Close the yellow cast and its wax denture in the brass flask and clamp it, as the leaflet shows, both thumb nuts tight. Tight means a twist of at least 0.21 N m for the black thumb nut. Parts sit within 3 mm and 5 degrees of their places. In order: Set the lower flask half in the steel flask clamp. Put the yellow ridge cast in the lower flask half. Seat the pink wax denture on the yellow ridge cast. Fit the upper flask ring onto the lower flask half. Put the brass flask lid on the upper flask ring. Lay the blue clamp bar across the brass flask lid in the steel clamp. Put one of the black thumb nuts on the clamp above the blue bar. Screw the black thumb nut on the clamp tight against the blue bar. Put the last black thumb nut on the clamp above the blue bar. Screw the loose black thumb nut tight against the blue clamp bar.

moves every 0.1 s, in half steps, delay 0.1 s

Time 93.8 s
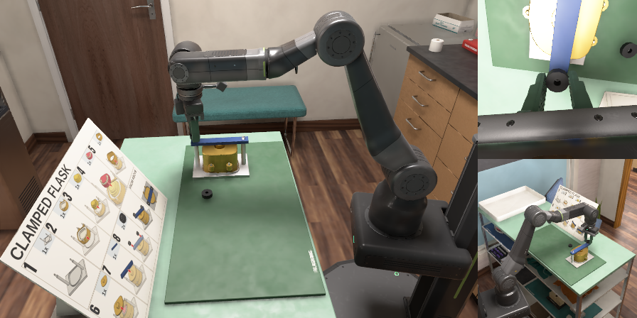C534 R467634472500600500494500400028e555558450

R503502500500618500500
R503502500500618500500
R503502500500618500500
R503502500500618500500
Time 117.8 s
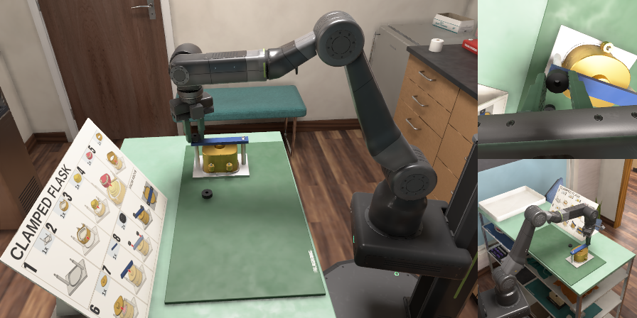C534 R467636472500600500596500527028e555558450

R503498500500618500500
R503498500500618500500
R503498500500618500500
R503498500500618500500
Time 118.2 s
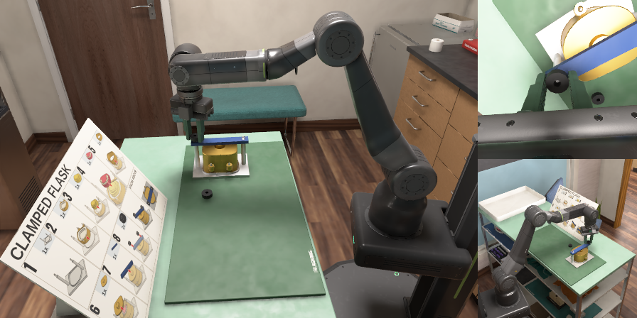C534 R467636472501600500581500441028e555558450

R503498500500618500500
R503498500501616502500
R503498500501616502500
R503498500501618502500
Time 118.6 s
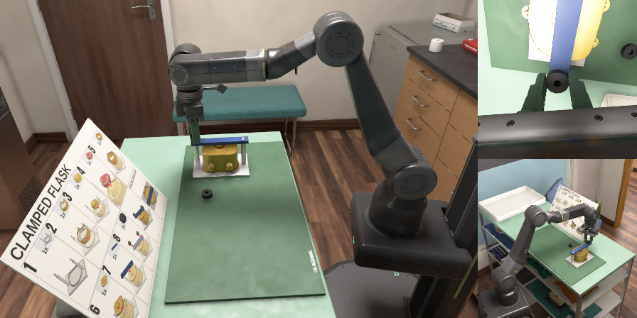C534 R467636472500600500505500400028e555558450

R503498500501618502500
R503498500500618500500
R503498500500618500500
R503498500500618500500
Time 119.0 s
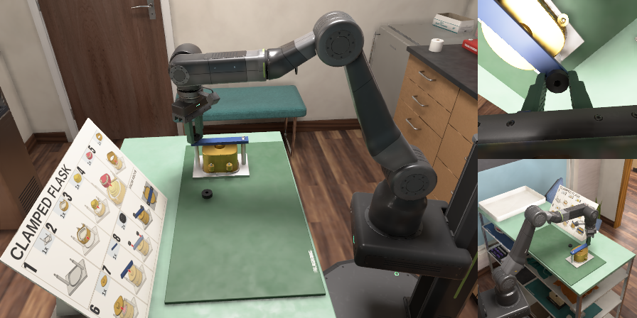C534 R467636472500600500418500442028e555558450

R503498500500616500500
R503498500501616502500
R503500500501618502500
R503500500500618500500
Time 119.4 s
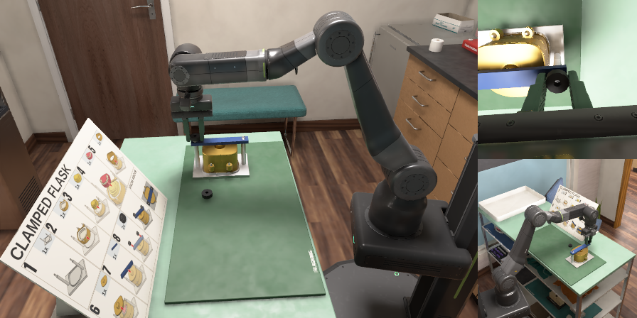C534 R467636472500600500404500527028e555558450

R503500500500600500500
R503498500501568502500
R503498500501538502500
R503500500500518500500
